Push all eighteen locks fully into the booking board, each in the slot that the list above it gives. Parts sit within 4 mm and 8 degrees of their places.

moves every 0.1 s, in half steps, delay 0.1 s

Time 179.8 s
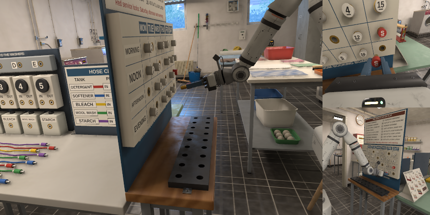C516 R524553513407521529530505595025e622465464

R487502527507494524500
R491502514505494518500
R494500506502496512500
R496500502502498508500
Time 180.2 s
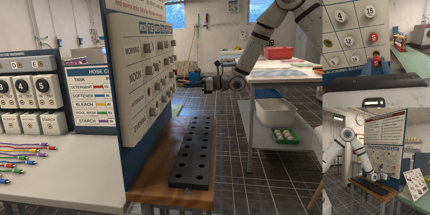C516 R522553520403503525525505597025e616473473

hold
hold
hold
R486502505498496502500
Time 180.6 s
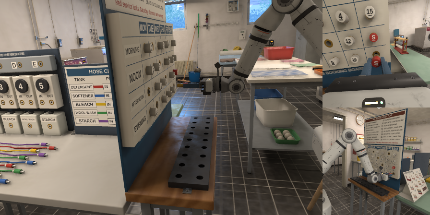C516 R521554520403500524524505597025e614474475

R472504507498494504500
R464504509498496504500
R466502507
R466498509
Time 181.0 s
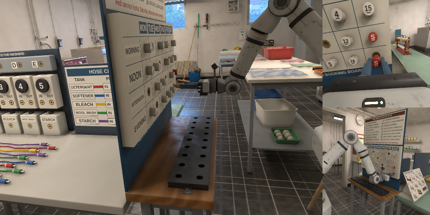C516 R516554522402498522522506597025e612477477

R466500509
R472500507
R482500505
hold
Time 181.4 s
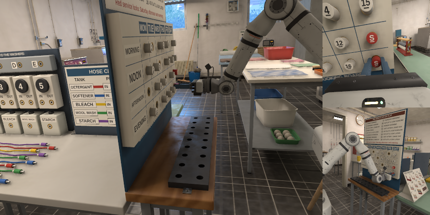C516 R510554523402498522522506597025e608479477

hold
R494500502500500500512
hold
hold
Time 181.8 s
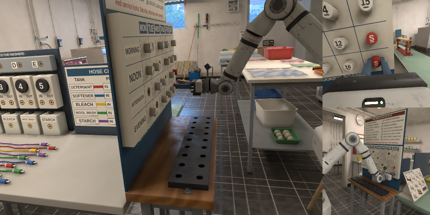C516 R510554524402498522522507597028e608479477

hold
R500502500500500500507
R520502497
R546500492
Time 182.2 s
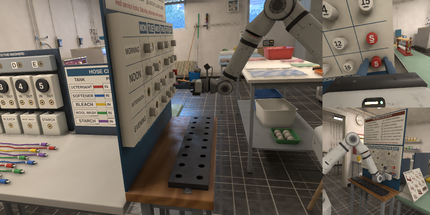C516 R509554524402498522522506597044e608479477

R573484483
R589470478
R595464476
R593466478
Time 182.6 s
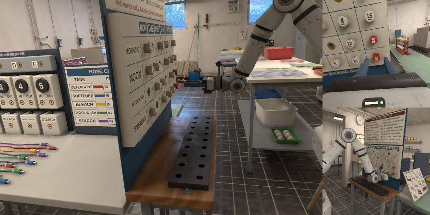C516 R525551520403498522522507597044e616474475

R575472481
R555478484
R530488491
hold
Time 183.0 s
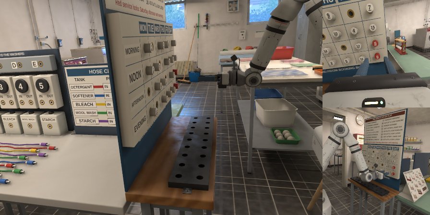C516 R539546516402498522522506597044e627466470

hold
hold
hold
hold
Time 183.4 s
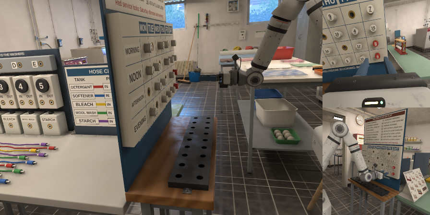C516 R539546516402498522522506597044e628466470

hold
hold
hold
hold
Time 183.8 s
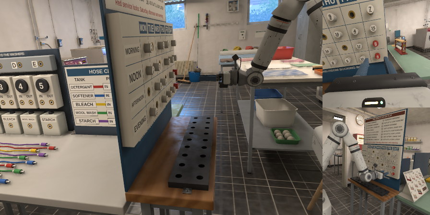C516 R539546516402498522522506597044e628466470

hold
hold
hold
hold
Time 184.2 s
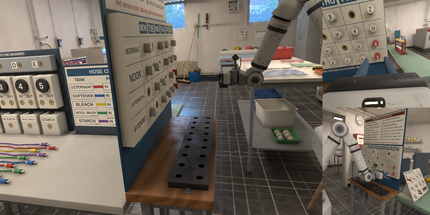C516 R539546516402498522522506597044e628466470

done
